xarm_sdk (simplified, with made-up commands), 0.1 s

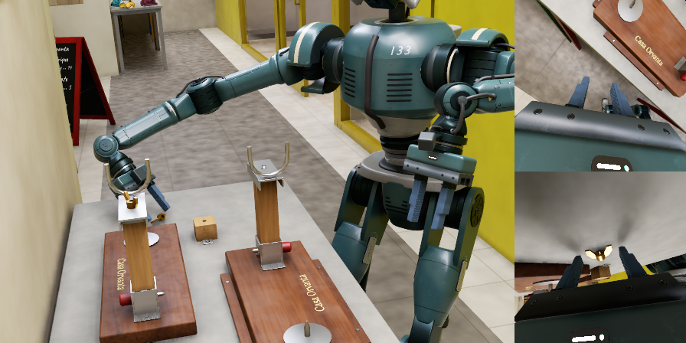R 442 -454 843, -13 66 -74, -98 -18 1, 66. L 443 288 1006, 35 -6 -94, -17 -98 0, 40. Base. Camera 1373 740 1477, -70 -63 -34, -65 76 -6
right.set_servo_cartesian([442.3, -453.6, 843.4, 179.2, 42.1, -80.2])
right.set_gripper_position(509)
left.set_servo_cartesian([442.6, 288.1, 1006.5, -179.9, -20.6, -10.0])
left.set_gripper_position(306)
base.move(0.0, 0.0, 0.0)

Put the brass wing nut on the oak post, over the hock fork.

right.set_servo_cartesian([441.4, -446.0, 835.3, 179.3, 42.1, -80.1])
left.set_servo_cartesian([442.6, 288.1, 1006.3, -179.9, -20.6, -10.0])
base.move(0.0, -0.1, 0.0)
